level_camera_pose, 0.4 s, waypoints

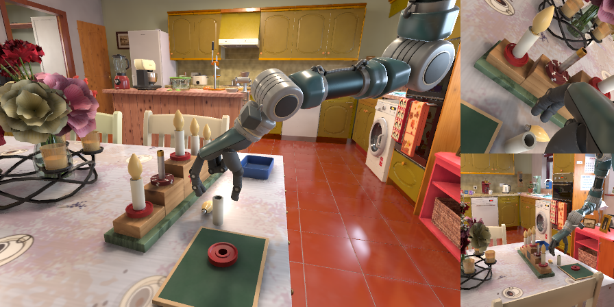R -23 222 450, 0 100 0, -95 0 32, 59, tips 15 9 124, 24 83 126, 6 83 125, -10 41 61, -22 40 57. Base. Camera 297, 1 30 95, 100 -2 0
R494555362500600500405500532059t500500500i500500500m500500500r500500500l500500500 B500500500

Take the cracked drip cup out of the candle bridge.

R483535366500600500405500532079t501491500i500509500m500510500r500499505l500500503
